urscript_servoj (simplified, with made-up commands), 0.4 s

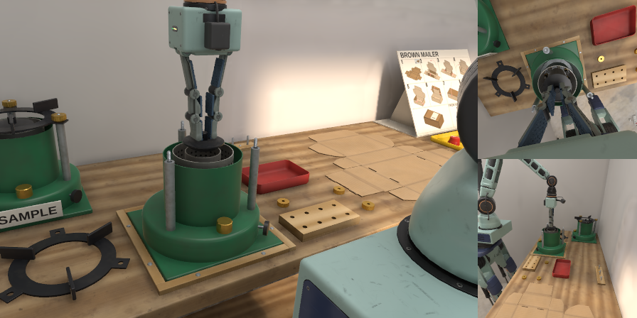R joints -31 15 -19 114 6 53 8, 431 104 203, -1 0 -100, 1 -100 0, 13. Torso joints 407. Base. Camera -112 361 398, 79 -48 -39, -50 -87 5
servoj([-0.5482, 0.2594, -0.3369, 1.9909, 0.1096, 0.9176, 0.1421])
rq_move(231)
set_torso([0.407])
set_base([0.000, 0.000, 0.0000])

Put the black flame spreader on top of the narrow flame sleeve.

servoj([-0.5404, 0.2849, -0.3307, 2.0081, 0.1214, 0.8758, 0.1312])
rq_move(255)
set_base([0.000, 0.000, 0.0001])
